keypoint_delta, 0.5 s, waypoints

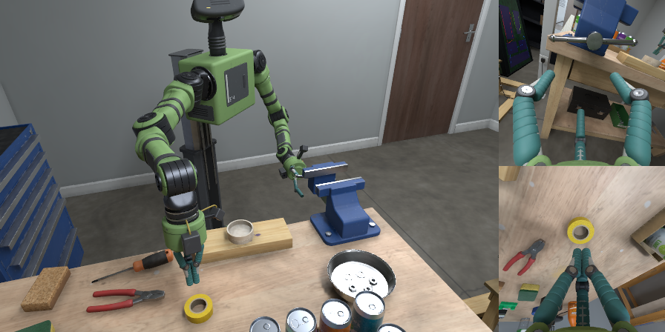R -147 541 482, 2 98 -18, 99 -4 -9, 2. L 177 658 1007, 24 0 -97, -65 -74 -16, 90. Camera 1519, -2 49 87, 100 5 0

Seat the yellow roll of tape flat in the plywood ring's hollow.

R500534500504499499496500500 L500534500501500499500500499
